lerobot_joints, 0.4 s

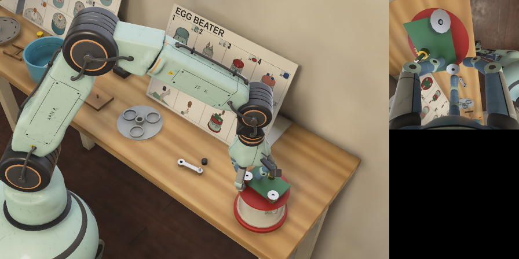R joints 54 19 96 8 59 169, 288 -394 139, 0 0 -100, -69 72 0, 41, tips 0 -29 146, 24 14 146, -24 14 146. Torso joints 249. Base. Camera -356 -758 1170, 50 41 -76, 63 -78 0
{"j1.pos": 53.7, "j2.pos": 19.1, "j3.pos": 96.4, "j4.pos": 8.3, "j5.pos": 59.2, "j6.pos": 168.7, "grip.pos": 29, "thumb_x.pos": 0.0, "thumb_y.pos": -29.3, "thumb_z.pos": 145.7, "index_x.pos": 24.0, "index_y.pos": 13.9, "index_z.pos": 146.0, "middle_x.pos": -24.0, "middle_y.pos": 14.4, "middle_z.pos": 145.7, "t1.pos": 248.9, "forward.pos": 0.0, "left.pos": 0.0, "turn_left.pos": 0.0}

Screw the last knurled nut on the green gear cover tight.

{"j1.pos": 53.7, "j2.pos": 19.1, "j3.pos": 96.1, "j4.pos": 8.4, "j5.pos": 59.4, "j6.pos": 135.8, "grip.pos": 29, "thumb_x.pos": 0.0, "thumb_y.pos": -28.2, "thumb_z.pos": 146.1, "index_x.pos": 24.1, "index_y.pos": 14.4, "index_z.pos": 146.3, "middle_x.pos": -24.1, "middle_y.pos": 14.2, "middle_z.pos": 146.6, "t1.pos": 249.0, "forward.pos": 0.0, "left.pos": 0.1, "turn_left.pos": 0.0}
